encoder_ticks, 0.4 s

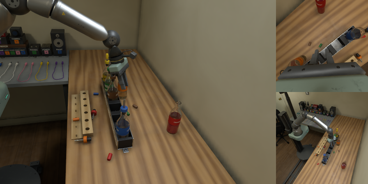R joints -2 40 -6 78 -7 46 36, 709 -62 183, 27 -17 -95, -56 -83 -1, 23. Torso joints 511. Base. Camera 516 -839 655, 27 80 -53, 96 -27 9
2028,2505,1975,2931,1968,2576,2457,23,511,0,0,2048

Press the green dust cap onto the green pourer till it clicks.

2093,2706,1982,2625,2097,2849,2604,23,511,0,0,2048
